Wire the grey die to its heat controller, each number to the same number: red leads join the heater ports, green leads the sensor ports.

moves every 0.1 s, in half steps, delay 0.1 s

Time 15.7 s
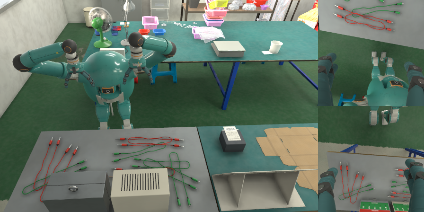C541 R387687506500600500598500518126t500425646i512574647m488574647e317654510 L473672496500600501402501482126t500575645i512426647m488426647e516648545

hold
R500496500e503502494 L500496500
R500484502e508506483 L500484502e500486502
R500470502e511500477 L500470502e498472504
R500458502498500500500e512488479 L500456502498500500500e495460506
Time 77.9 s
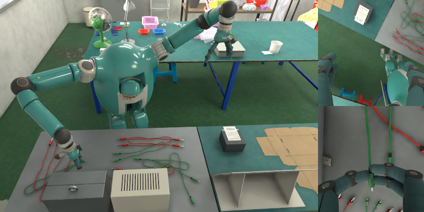C541 R396751418511599505457500590003t500489629i512507630m488510630e342653456 L577636499500600501410500456126t500575645i512426647m488426647e569613564

R501490488500558500500
R501500486500578502500
R500500484500588502500
R500500484502594502500t500520485i500483489m500482489
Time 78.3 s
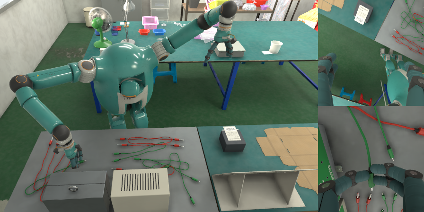C541 R396747417511599502487500599003t500489629i512507630m488510630e341652457 L577636499500600501410500456126t500575645i512426647m488426647e569613564

R500500484502596502500t500522482i500481487m500480487
R502500482502594502500t500524480i500479486m500478486e511498489
R502500484502594502500
R502500482502594502500
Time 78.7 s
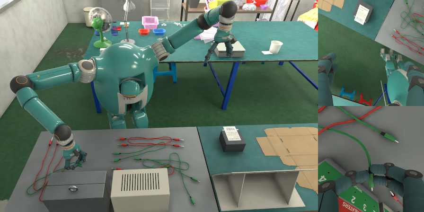C541 R396747412507600495561500579002t500489629i512507630m488510630e342652456 L577636499500600501410500456126t500575645i512426647m488426647e569613564

R500502482502592500500m500478485
R500508482500580500500
R500516484502566500500
R502532482502542500500t500524481m500479486
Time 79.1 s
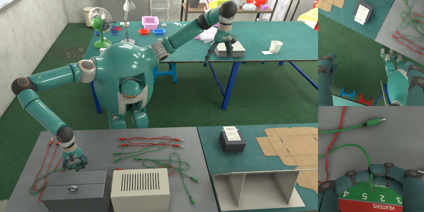C541 R396748408502600492597500524002t500489629i512507630m488510631e344654453 L577636499500600501410500456126t500575645i512426647m488426647e569613564

R502546482500520500500t500521484i500482488m500481488
R501540488t500519486i500484490m500483490
R499524494
R500510498
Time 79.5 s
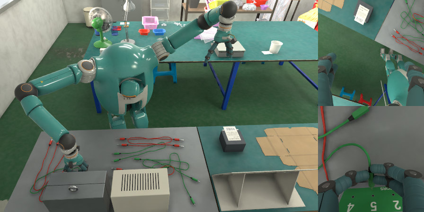C541 R397756405500600493600500504002t500489629i512507630m488510631e348658449 L577636499500600501410500456126t500575645i512426647m488426647e569613564

hold
hold
R501500494
R503500486500502500500
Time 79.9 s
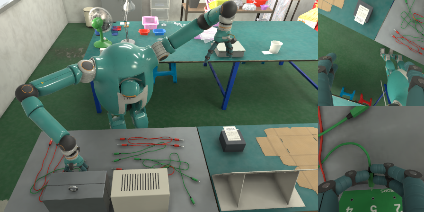C541 R397757405500600492600500505002t500489629i512507630m488510631e348659449 L577636499500600501410500456126t500575645i512426647m488426647e569613564

R504500476
R503500470e519500486
R501500474e515500489
R502500482
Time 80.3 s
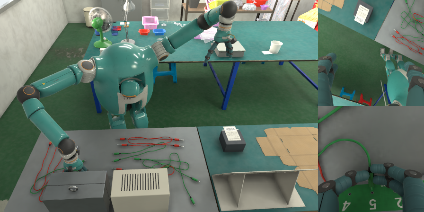C541 R397757400500600493600500504002t500489629i512507630m488510631e351660447 L577636499500600501410500456126t500575645i512426647m488426647e569613564

R501500490
R501494488
R501496486
R500498482t500522483i500482488m500481487
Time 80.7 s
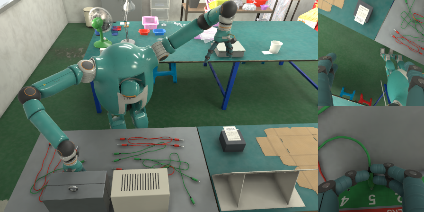C541 R397757397500600493600500504002t500489630i512507631m488510631e352660446 L577636499500600501410500456126t500575645i512426647m488426647e569613564

R502498478t500524481i500480486m500479485
R501498472t500525479i500479485m500478484
R501498470
R501496472
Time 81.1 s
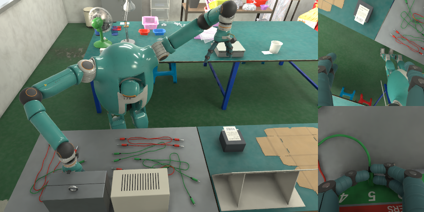C541 R397757395500600494600500504002t500489630i512507630m488510631e353661445 L577636500500600500410500456126t500575645i512426647m488426647e569613564

R501496474
hold
R502496482
R501496492
R502498498
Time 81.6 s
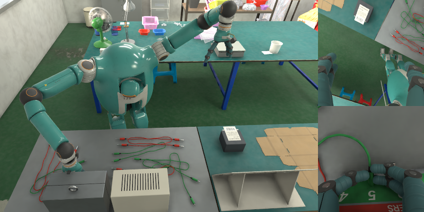C541 R397757395500600494600500504002t500489630i512507630m488510631e354661445 L577636500500600500410500456126t500575645i512426647m488426647e569613564

R500498502
R500498504
hold
hold
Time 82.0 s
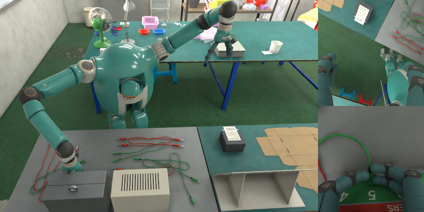C541 R397757395500600492600500504002t500489630i512507631m488510632e353661445 L577636499500600501410500456126t500575645i512426647m488426647e569613564

Rt500523480i500481486m500479485
R502498502t500513490i500491493m500489492
R502496500t500499498i500504499m500501498
R500490500t500494500i500509500m500506499
R500476502t500494500i500509500m500506499
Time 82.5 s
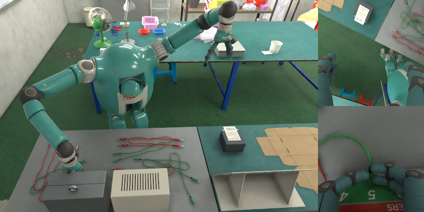C541 R397757395500600493600500504003t500488630i512508630m488510631e353661445 L577636499500600501410500456126t500575645i512426647m488426647e569613564

R501462506i500507501m500506500
R498450522t500498500i500503500m500502500
R502446540500504500500
R524464542500518500500
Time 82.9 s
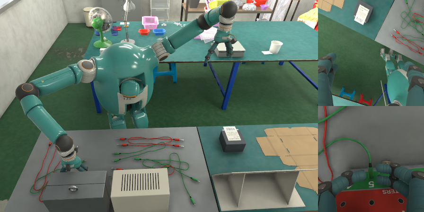C541 R397749397500600492600500504016t500483629i512516630m488516630e350657448 L577636499500600501410500456126t500575645i512426647m488426647e569613564

R550488539500536500500i500499500
R580502542500554500500e536502472
R601506549500570500500e558508458
R612506556500578502500
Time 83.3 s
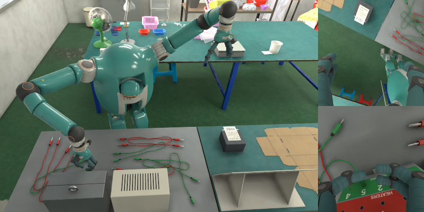C541 R411745408498600492596500472016t500483629i512516630m488516630e352655447 L577636499500600501410501456126t500575645i512426647m488426647e569613564

R616508559500582502500
R618506557498584500500
R618506557498586500500
R618506557498584502500e613522467
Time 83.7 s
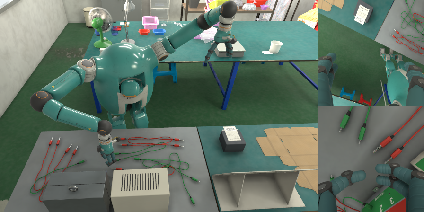C541 R436746420492599494562500422016t500483629i512515630m488516630e370660436 L577636499500600501410501456126t500575645i512426647m488426647e569613564

R616508557500584502500e618520475
R610506554500578500500
R597508551500572500500
R570502533500552500500
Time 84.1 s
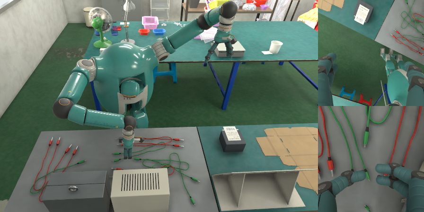C541 R461748432488599499507500400016t500483629i512515630m488516630e395665431 L578637499500600501410501456126t500575645i512426647m488426647e569613564

R538502518500528500500
R515500509500512500500
hold
hold
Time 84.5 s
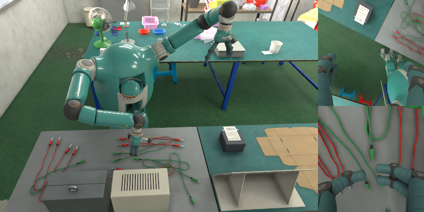C541 R468748436488599502487500401016t500483629i512515630m488516630e405668431 L577636499500600501410500456126t500575645i512426647m488426647e569613564

R502508498
R506520495500498500500
R512540495
R517558492500498498500
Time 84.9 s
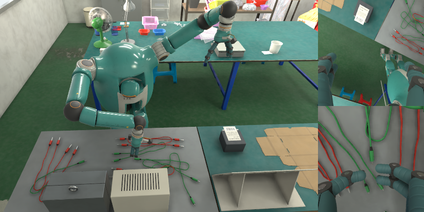C541 R469751435488599502488500401016t500483629i512515630m488516630e406669431 L577636499500600501410500456126t500575645i512426647m488426647e569613564

R519560492
R514554495500498500500e523528508
R508544497e517520506
R504534500
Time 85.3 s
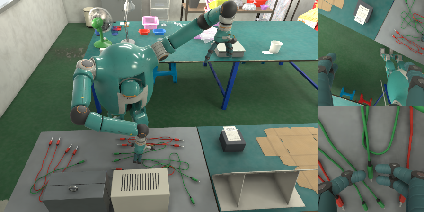C541 R472762434488599502489501401016t500483629i512515630m488516630e410676432 L577636499500600501410500456126t500575645i512426647m488426647e569613564

R500522500
R500510498
R500506500i500501501
hold
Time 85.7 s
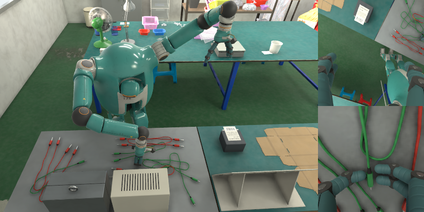C541 R473767434488599502490500401015t500483629i512514629m488516630e412679433 L577636499500600501410500456126t500575645i512426647m488426647e569613564

Ri500502502
hold
Rt500504501i500498502m500496500
Rt500505501i500497502
Rm500495500
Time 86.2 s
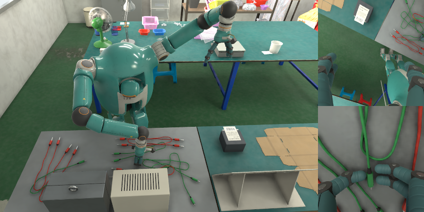C541 R473767434488599501489500401014t500484629i512514629m488515630e412679433 L577636499500600501410500456126t500575645i512426647m488426647e569613564

Rt500498500i500496501m500495500
Ri500496501m500501500
Ri500496501m500501500
R498504502i500496501
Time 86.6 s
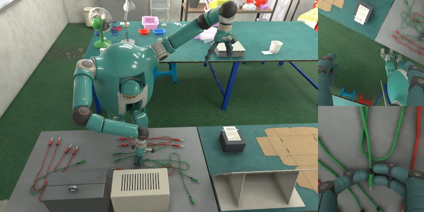C541 R473767434488599501489500401009t500485629i512511629m488511631e412679433 L577636499500600501410500456126t500575645i512426647m488426647e569613564

hold
Ri500496501
Rt500506498i500498499m500496498
Rt500516491i500491494m500488493
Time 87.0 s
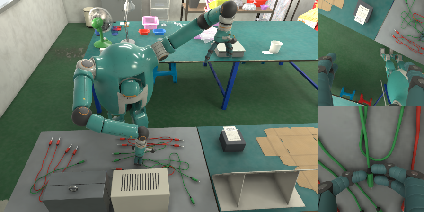C541 R473767434488599501489500401009t500484629i512507630m488513631e412679433 L577636499500600501410500456126t500575645i512426647m488426647e569613564

Rt500523483i500485489m500481488
Rt500524482i500481488m500480487
R498496502t500522483
R498486502m500480487
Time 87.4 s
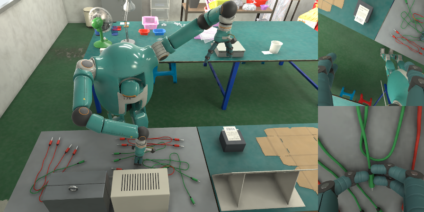C541 R473767434488599501490500401003t500489627i512507628m488511629e412679433 L577636499500600501410500456126t500575645i512426647m488426647e569613564

R500466500t500522483i500480487m500479487
R500452500t500520485i500482488m500481488
R500460502t500518488i500484491m500483491
R500476500t500517488m500484491
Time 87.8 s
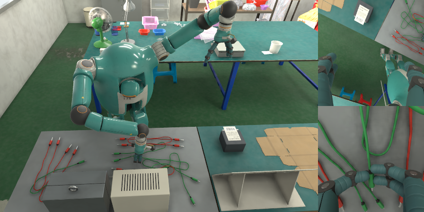C541 R473762434488599501490500401002t500489628i512507630m488510630e410676432 L577636499500600501410500456126t500575645i512426647m488426647e569613564

R500490500
hold
hold
R492500501500496500500
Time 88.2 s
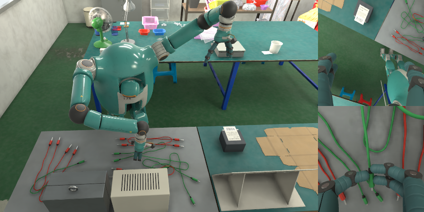C541 R473758434488599502490500401003t500489628i512507630m488510631e410674432 L577636499500600501410500456126t500575645i512426647m488426647e569613564

R480498500500490500500
R449494497500480500500
R421488494500468500500e425472493
R397486494500458498500e403464499
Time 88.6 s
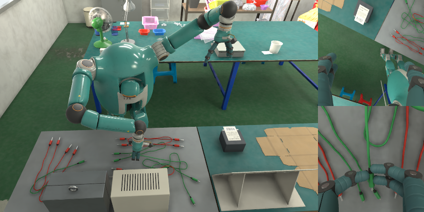C541 R469757434488599501495500400003t500489628i512507630m488510631e405673431 L578636499500600501410500456126t500575645i512426647m488426647e569613564

R387484493500452498500
R381482493500450500500
R381484493500450502500
R383482493500450500500
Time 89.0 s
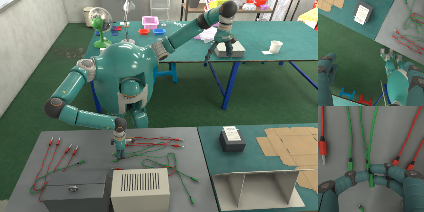C541 R443753433490599496532500405003t500489628i512507630m488510631e381665433 L577636499500600501410500456126t500575645i512426647m488426647e569612565

R383482493502450500500
R383484493502450500500e397458558
R392486486502450500500t500519486i500483489m500483489e409458561
R418492466500442500500
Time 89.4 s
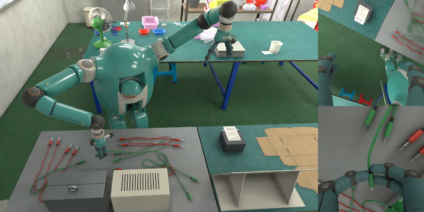C541 R421750431492599494561500421003t500489628i512507630m488510631e357657443 L577636499500600501410500456126t500575645i512426647m488426647e569612564

R448502445500430502500t500518488i500484490m500484490
R484512419502420502500t500519486i500483489m500483489
R509520403502416500500t500521484i500481487m500481487
R515528410500432500500t500523482i500480486m500479486
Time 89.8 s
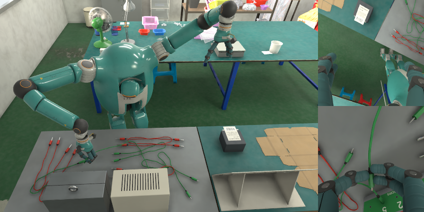C541 R406749420497600492594500465003t500489629i512507630m488510631e349654449 L577636499500600501410500456126t500575645i512426647m488426647e569613564

R513532430500452500500t500524481i500479485m500478485
R508528457500474500500
R504520480t500523482i500479486m500479486
R499512492498498500500t500521484i500481487m500480487
